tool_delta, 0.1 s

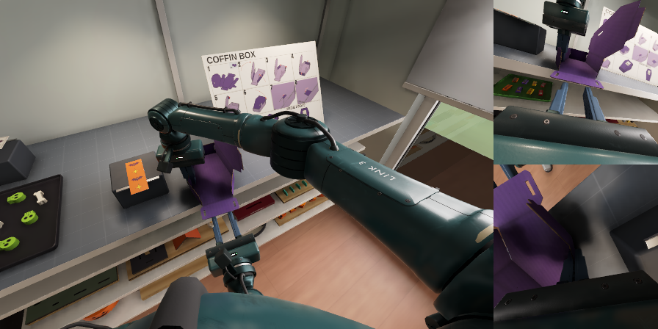R -160 453 420, 8 100 1, -99 8 -14, 1. L -60 475 302, -32 1 95, 94 -9 32, 30. Base. Head -14 43. Camera 1307, 0 68 73, 100 0 0

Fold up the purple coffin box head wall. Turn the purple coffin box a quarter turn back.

R500500501500500500499 L517500510500500500500 B500500500 E500500
